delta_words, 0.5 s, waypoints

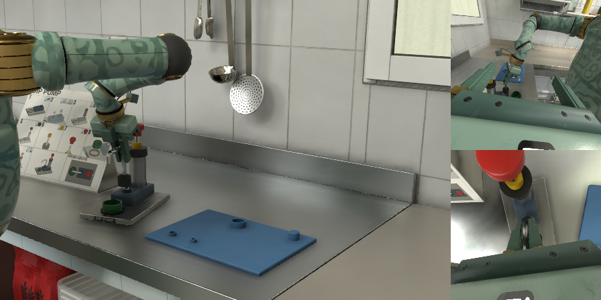R -262 397 1526, 14 92 37, 94 0 -34, 11. L -494 196 1589, 80 7 -60, -61 12 -79, 110. Base. Camera 546, 0 24 97, 100 -1 0

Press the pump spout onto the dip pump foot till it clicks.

R right 3 down 6 away 10 close 11 B500500500
